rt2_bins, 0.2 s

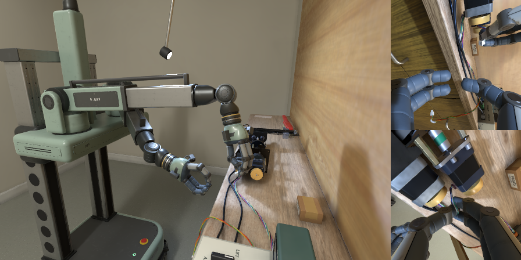R 759 -213 918, 28 -22 -93, 77 -53 35, 0, tips 0 -2 144, 12 1 146, -12 2 145. L 663 -241 863, 94 -19 -28, 21 -31 93, 14, tips 0 16 129, 12 -15 130, -12 -15 131. Camera 813 -854 1224, -30 92 -27, 95 31 0

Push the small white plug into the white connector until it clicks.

0 128 128 128 128 128 128 255 128 128 128 128 128 128 128 128 128 126 129 128 142 118 110 226 128 128 128 128 128 128 128 128 128
